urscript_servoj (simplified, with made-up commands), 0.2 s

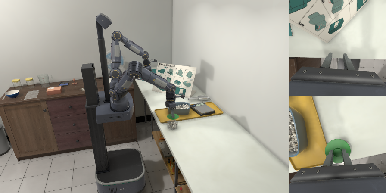R joints 48 31 39 106 -51 50 24, 445 -351 99, 11 -1 -99, -10 -99 0, 28. L joints -8 7 -14 120 -25 44 9, 389 279 182, 17 0 -99, 0 -100 0, 36. Torso joints 579. Base. Camera 47 -1743 935, 12 90 -43, 99 -16 -4
right: servoj([0.8428, 0.5338, 0.6787, 1.8460, -0.8952, 0.8648, 0.4211])
right: rq_move(190)
left: servoj([-0.1323, 0.1185, -0.2436, 2.0905, -0.4326, 0.7638, 0.1490])
left: rq_move(172)
set_torso([0.579])
set_base([0.000, 0.000, 0.0000])

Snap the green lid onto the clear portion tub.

right: servoj([0.8820, 0.5183, 0.6630, 1.8597, -0.8949, 0.8398, 0.3966])
right: rq_move(196)
left: servoj([-0.1320, 0.1193, -0.2438, 2.0901, -0.4328, 0.7632, 0.1489])
set_base([0.000, 0.000, -0.0003])
